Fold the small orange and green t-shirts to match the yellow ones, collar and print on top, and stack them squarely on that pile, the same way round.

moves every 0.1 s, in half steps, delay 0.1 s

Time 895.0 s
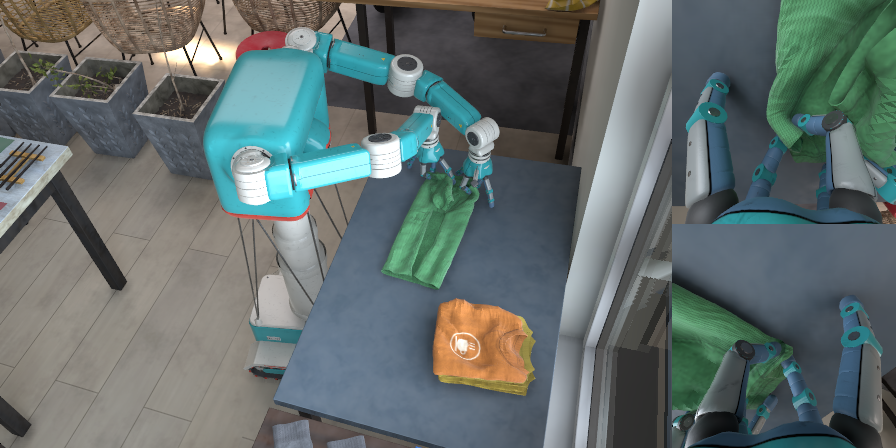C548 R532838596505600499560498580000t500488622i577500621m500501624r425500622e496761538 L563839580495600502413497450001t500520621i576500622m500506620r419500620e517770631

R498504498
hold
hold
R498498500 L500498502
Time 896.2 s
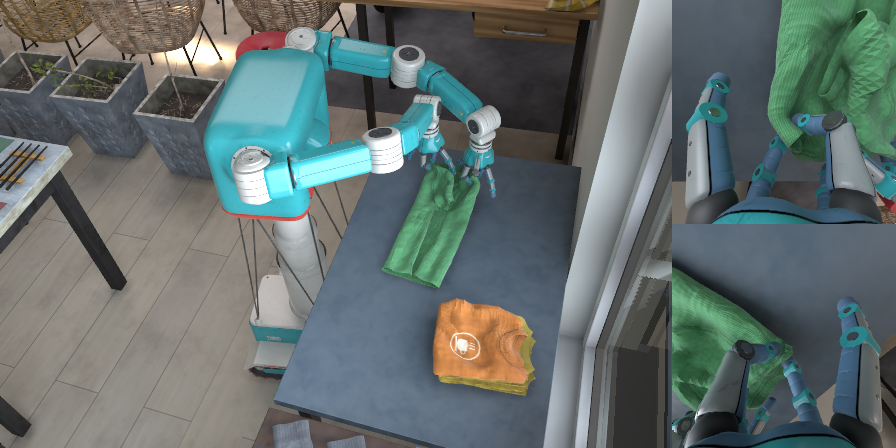C548 R532828597506600498560498580000t500488622i576500622m500501624r425500622e496756537 L563828581496600502413497450001t500520621i576500622m500506620r419500620e519765634

R498456498504500498500 L498458500
R498458498504500498500 L498458498
R498458498506500497500e503470484 L496458496
R496458494508500497500 L496458494
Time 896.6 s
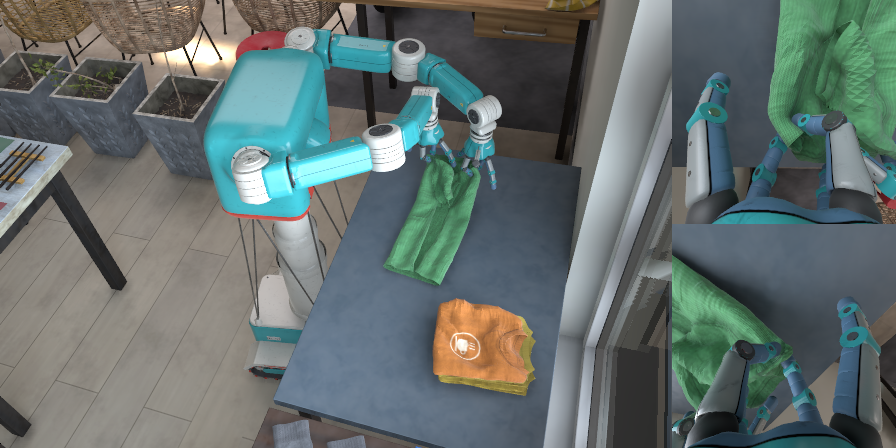C548 R532819597507600502560494580000t500488622i576500622m500501624r425500622e497750533 L563819580496600502413497450001t500520621i576500622m500506620r419500620e519760635

R493460491508500495500 L495460492502500500500
R493464489508500495500 L493464489
R493468487508500495500 L491468487502502498500
R493474489506500497500 L493476489
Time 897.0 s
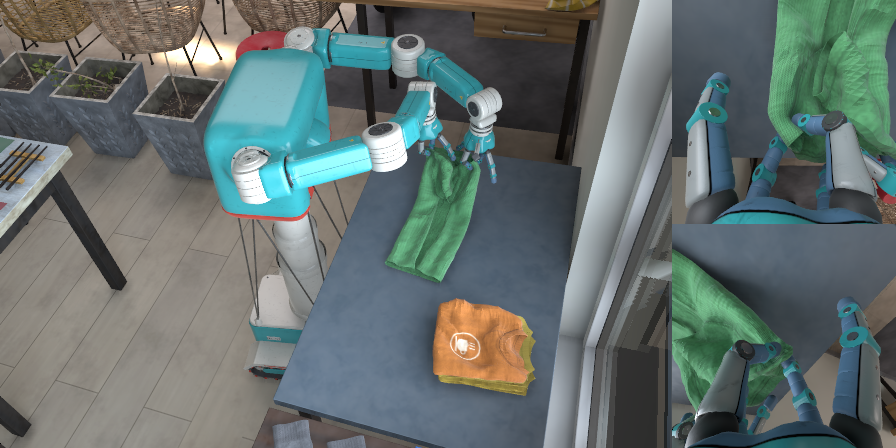C548 R531812595510599508560488579000t500488622i576500622m500501625r425500622e498744527 L562812578496600503413498450001t500520621i576500622m500506620r419500620e519756633

R493482491504500498500 L495482492
R496490496 L496490496
hold
hold
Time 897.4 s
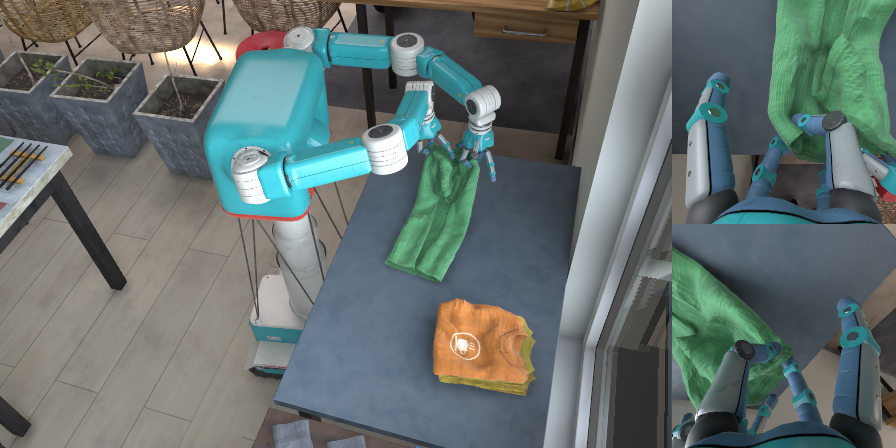C548 R530809593512599510560485579000t500488622i576500622m500501625r425500622e498742522 L561809577496600503413498451001t500520621i576500622m500506620r419500620e519754632

hold
hold
hold
R503498510502500500500 L503496510
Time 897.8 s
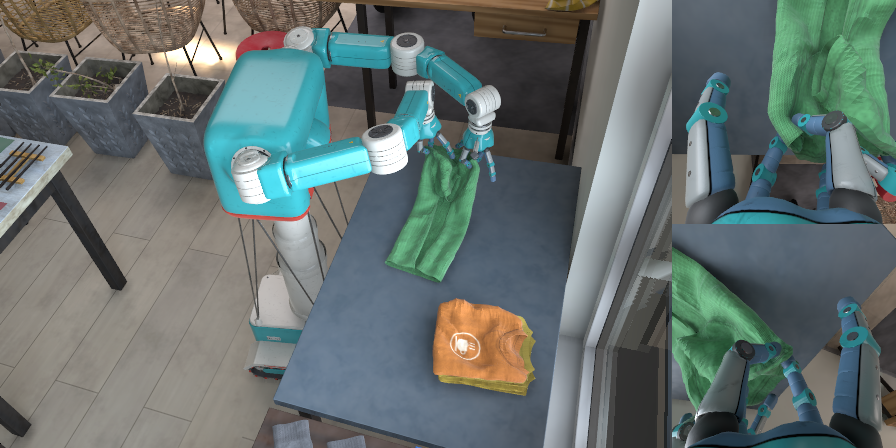C548 R530809593512599510560485579000t500488622i576500622m500501625r425500622e498742522 L561809577496600503413498451001t500520621i576500622m500506620r419500620e519754632

R508496519506500499500 L508496521
R511496531508500497500 L513496531500498500500
R513494535510500495500 L515494535
R513492531514500495500 L513490533
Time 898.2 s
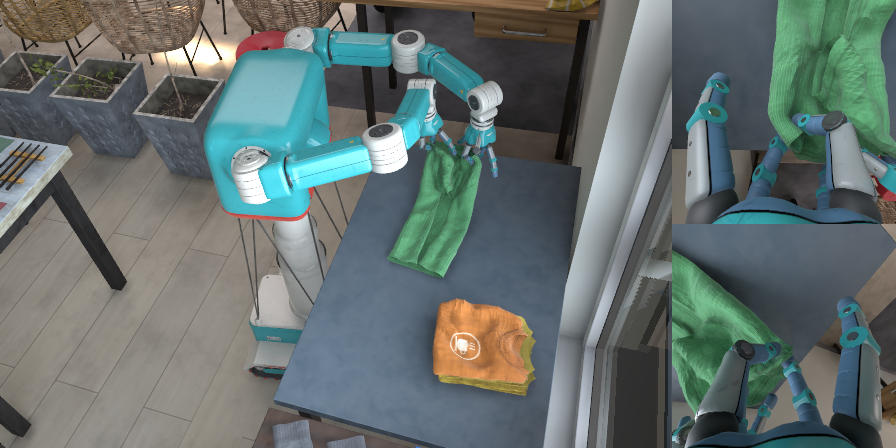C548 R533809598513598514559481578000t500488621i576500622m500501625r425500622e498743525 L564809582496600503413498450001t500520621i576500622m500506620r419500620e520753635

R508490523516500495500 L510488523
R501486506514500495500 L503484506
R493480489511500493500 L493480489502500500500
R486476473509500493500e500480452 L486476473
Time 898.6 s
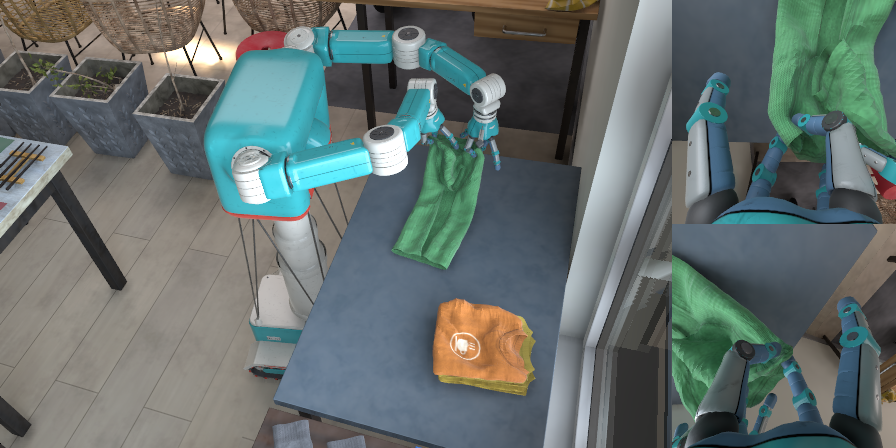C548 R534806602517596524559471576000t500488621i576500622m500501625r425500622e498745524 L565806585496600503413498450001t500520621i576500622m500506620r419500620e520752639

R481474461510500495500e497476442 L481472463502500498500
R478472458510500495500 L480472458
R478474456510500497500 L480476458
R481478460512500497500 L482478457502500500500
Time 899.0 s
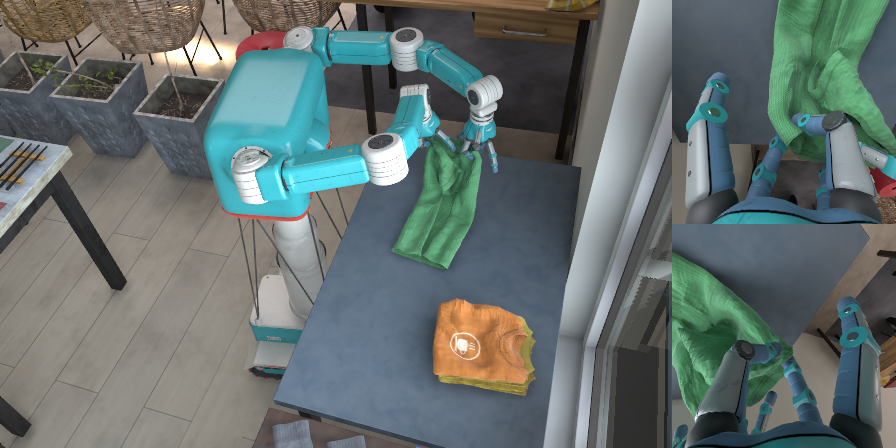C548 R530801594521593531557463573000t500488621i576500622m500501625r425500622e497740512 L562802577497600504413500450001t500520621i576500622m500506620r419500620e519750632

R481484461512500497500 L481482461
R481486461510500497500 L481484461502500498500
R481486461510500497500 L483486463
R483488465510500495500 L485488465
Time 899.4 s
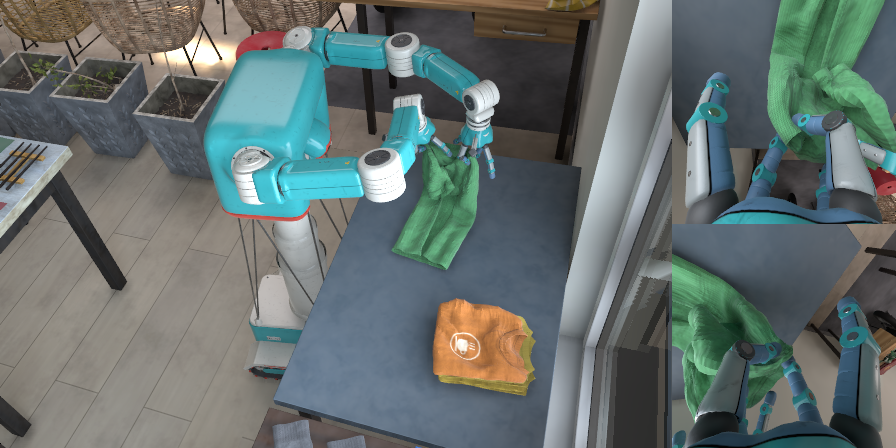C548 R527798585523590538556456570000t500488621i576500622m500501625r425500622e495739498 L558798569498600506413501450001t500520621i576500622m500506620r419500620e515748623

R485492469510500497500 L485490469
R488494477508500497500 L488494477
R491496485 L491494485
R495496492502500500500 L495496492
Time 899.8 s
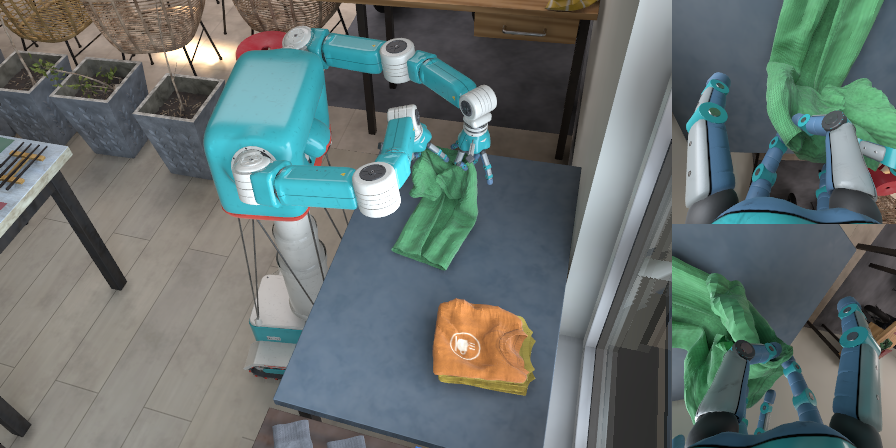C548 R524797579525586544555450567000t500488621i576500622m500501625r425500622e491740488 L556797563498600506413501450001t500520621i576500622m500506620r419500620e512747616

R498496498
hold
hold
hold
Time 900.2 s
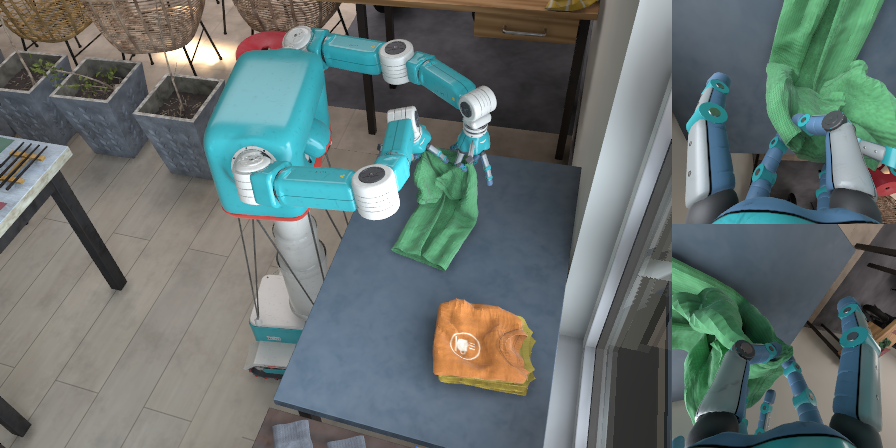C548 R524797579525586544555450566000t500488621i576500622m500501625r425500622e491740487 L556797562498600506413501450001t500520621i576500622m500506620r419500620e511747615

hold
hold
hold
hold
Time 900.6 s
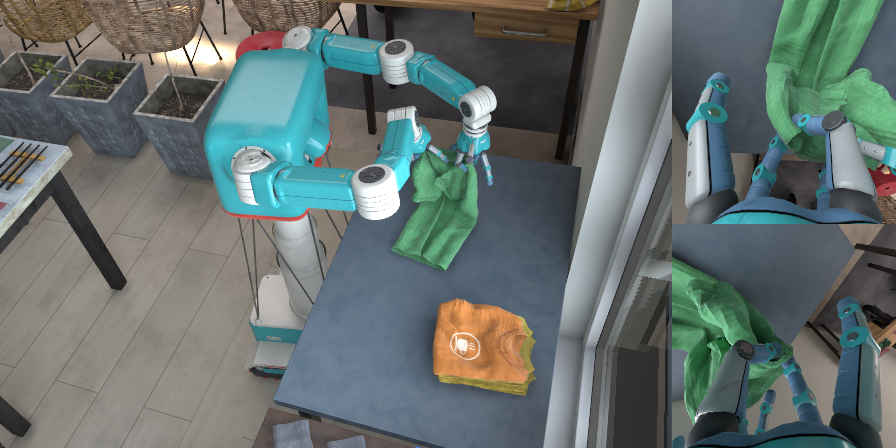C548 R524797579525586544555450566000t500488621i576500622m500501625r425500622e491740487 L556797562498600506413501450001t500520621i576500622m500506620r419500620e511747615

hold
hold
hold
hold
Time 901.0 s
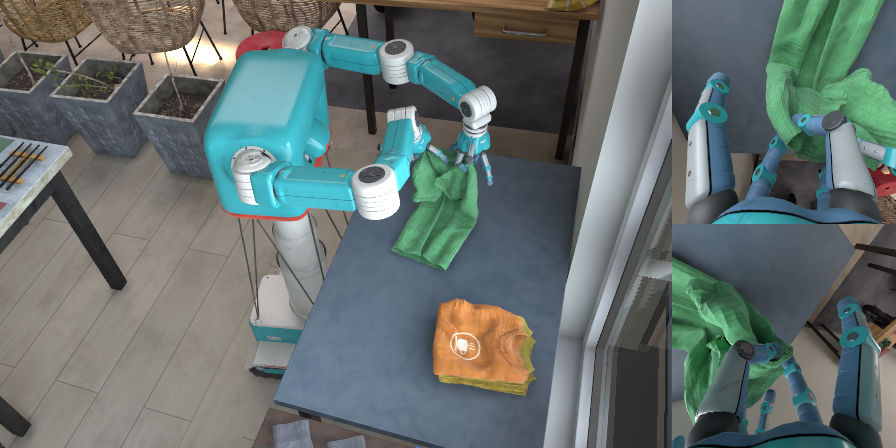C548 R524797579525586544555450567000t500488621i576500622m500501625r425500622e491740487 L556797562498600506413501450001t500520621i576500622m500506620r419500620e511747615

hold
hold
hold
hold
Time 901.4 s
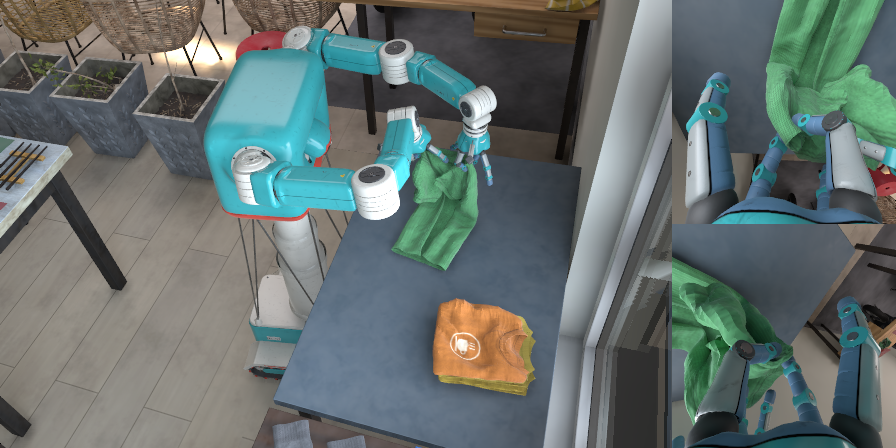C548 R524797579525586544555450567000t500488621i576500622m500501625r425500622e491740487 L556797562498600506413501450001t500520621i576500622m500506620r419500620e511747615

hold
R498498502 L498496504 B500500499
R498498504500498498500 L498496504502498500500 B500500496
R498496504 L499496506 B500500493
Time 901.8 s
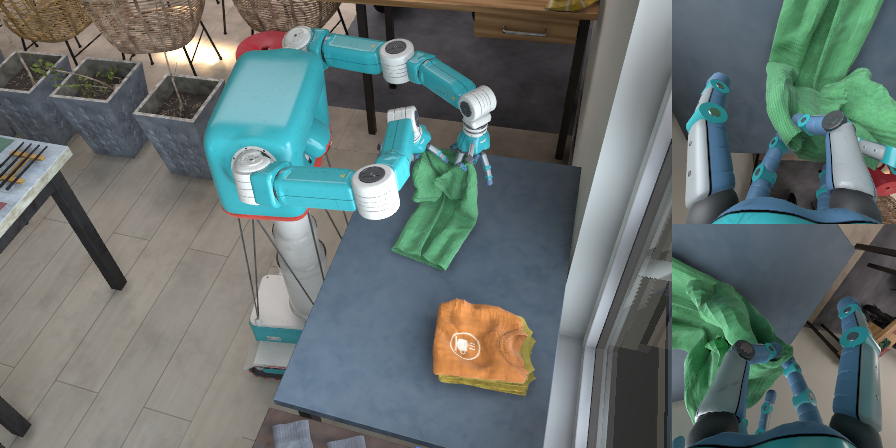C548 R524797579525586544555450567000t500488621i576500622m500501625r425500622e491740487 L556797562498600506414501450001t500520621i576500622m500506620r419500620e511747615

R498496504500498500500 L499496506 B500500489
R497496506 L499496510500498498500 B500500487
R499498510500498500500 L499498512 B500499485
R500498514500496500500e505498513 L502498518498496500500 B500499483
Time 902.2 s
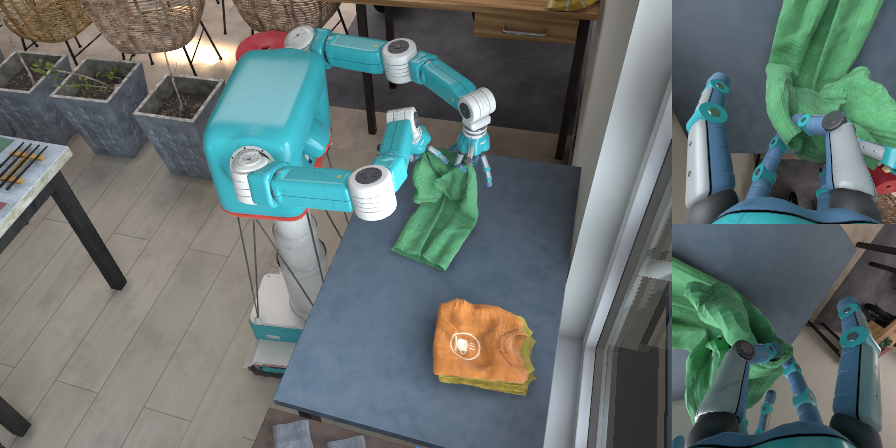C548 R524797578525586544556450566000t500488621i576500622m500501625r425500622e489740487 L556797561499600507413502451001t500520621i576500622m500506620r419500620e513747615

R500496516500494500500e506498513 L503496522498494500500 B500498481
R499496520500494500500e506498513 L504496528500494500500 B500497480
R499498522500494500500 L502498530500494500500 B500496479
R500498524500492500500 L503498532500492500500 B500495478
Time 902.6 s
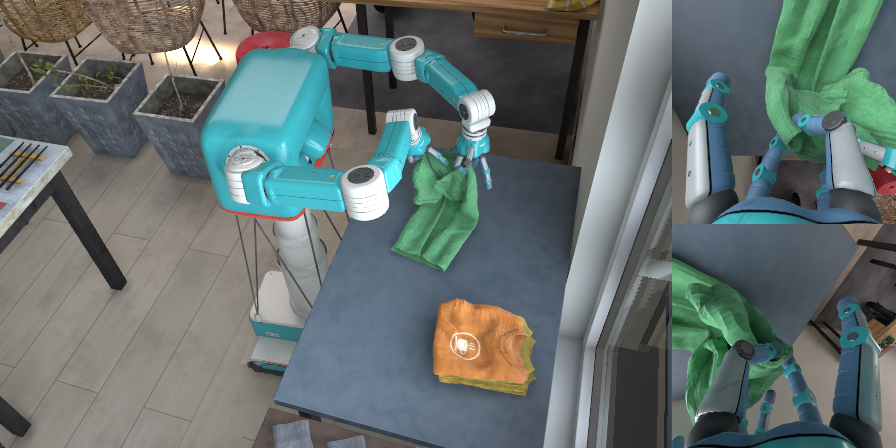C548 R524797577526586544557450565000t500488621i576500622m500501625r425500622e485740487 L555797559499600506412502452001t500520621i576500622m500506620r418500620e518747617

R501496526500492500500 L506496535500492500500 B500494477
R499498527500492500500 L505496538500492502500 B500493477
R500498527500492500500 L506496538500490502500 B500492477
R501498529500490500500 L505496540500490500500 B500491477
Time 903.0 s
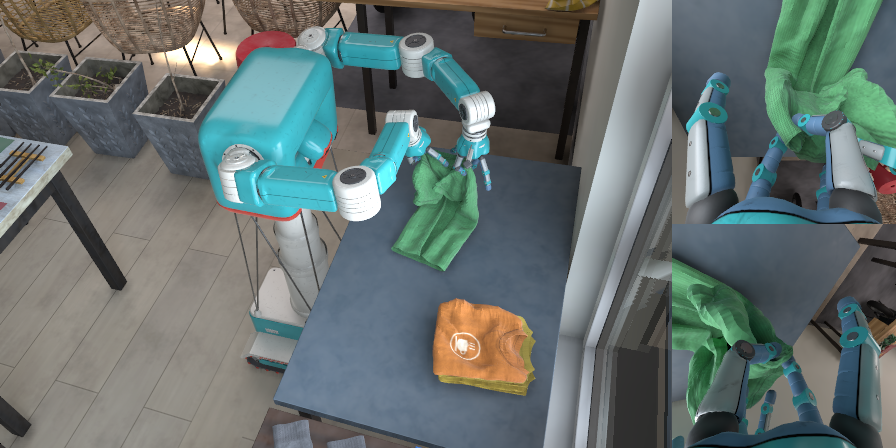C548 R524797576526586543558450565000t500488621i576500622m500501625r425500622e481741488 L555797558498600506412501453001t500520621i576500622m500506620r418500620e525747619

R501496529500490500500 L506496540500492500500 B499490477
R500496529499492498500 L506498538500492500500 B499489478
R498496528499492498500 L505498538500492500500 B500488476
R499496525502492499500 L504496534500492500500 B500487478
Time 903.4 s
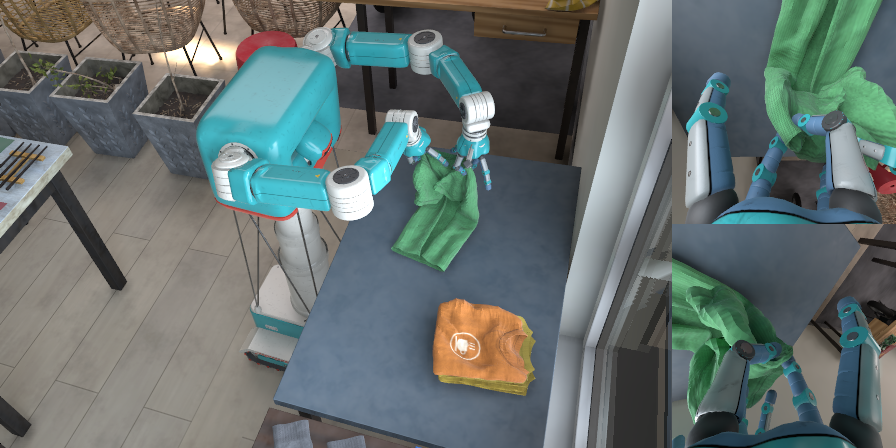C548 R523797576527586543558450565000t500488621i576500622m500501625r425500622e477742490 L555797558498600506412501453001t500520621i576500622m500506620r418500620e531746622

R502498525502492499500 L507498534500490500500 B500486482
R499498528500492500500 L504496537500490500500 B500485482
R498496524500492500500 L501496533500492500500 B500485484
R500498522500492500500 L502496529500494500500 B500484486
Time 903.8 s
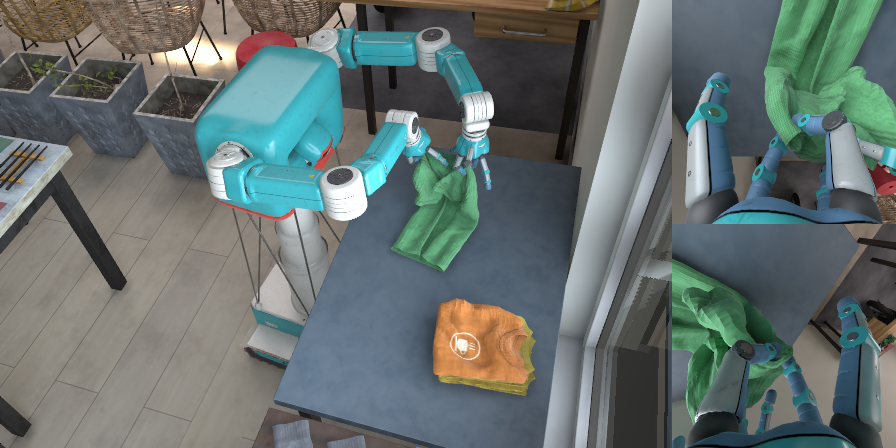C548 R524797576526586544557450565000t500488621i576500622m500501625r425500622e473743491 L555797558498600506412502452001t500520621i576500622m500506620r418500620e536746624

R499498520500494500500 L503498525500496500500 B501483487
R500496515500496500500 L502496521500496500500 B501483489
R499496513500496500500 L503496518500496500500 B501482494
R498496512500496500500 L501496519500496500500
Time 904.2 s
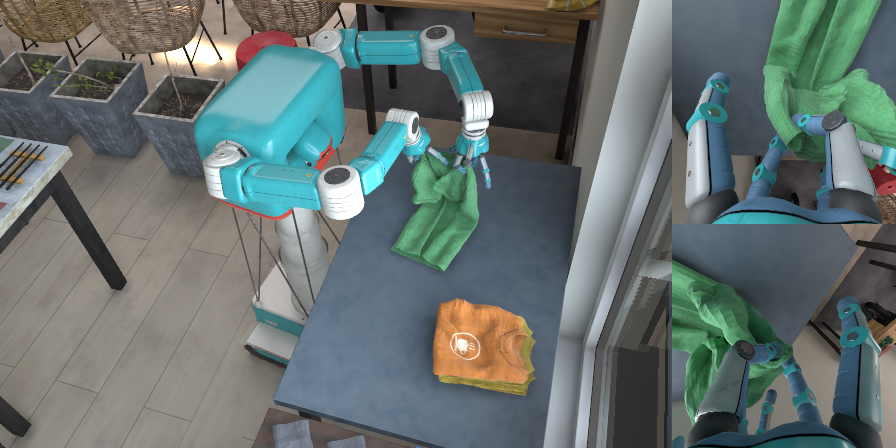C548 R523797577526586544556450565000t500488621i576500622m500501625r425500622e471744493 L555797560498600506413501452001t500520621i576500622m500506620r418500619e539746626

R498498512 L500498515500496500500 B502481497
R498498512500496500500 L499498513500496500500 B502481497
R498498512 L500498515 B503481494
R497496512499498498500 L501496517500498500500 B503481490
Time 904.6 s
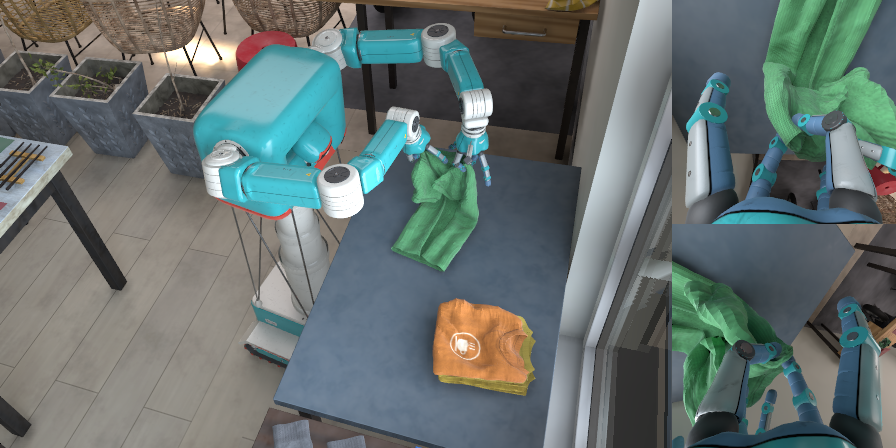C548 R523797579525586545555450566000t500488621i576500622m500501625r425500622e471745495 L555797562498600506413501450001t500520621i576500622m500506620r418500619e540746628

R497498512499498498500 L500496515500496500500 B503481490
R497498517500494500500 L499496522500494500500 B504480486
R496496520500494500500 L498496525500496500500 B505480482
R498498519500494500500 L500498524500496500500 B505479484
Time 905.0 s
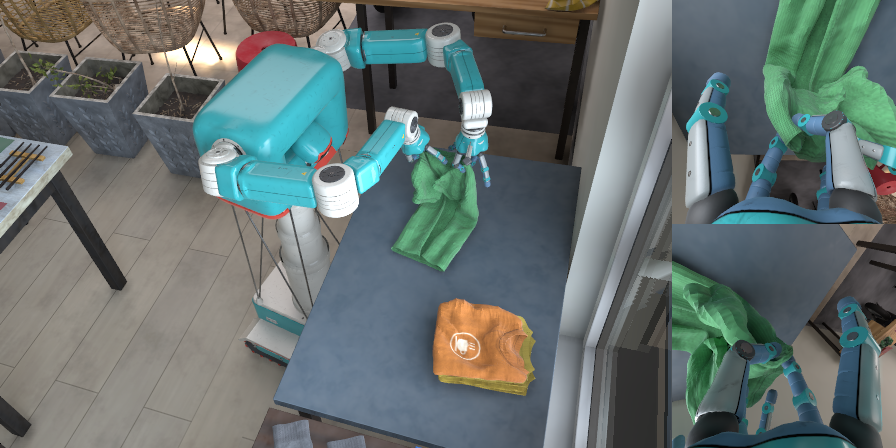C548 R523797577526586544556450565000t500488621i576500622m500501625r425500622e469745495 L554797560498600506412501452001t500520621i576500622m500506620r418500619e544746628

R497498526500494500500 L503498534500492500500 B505478483
R494496532500492500500 L500496540500492500500 B505477480
R494496528500492500500 L499496537500492500500 B505476479
R496498525500492500500 L500498534500492500500 B506476478
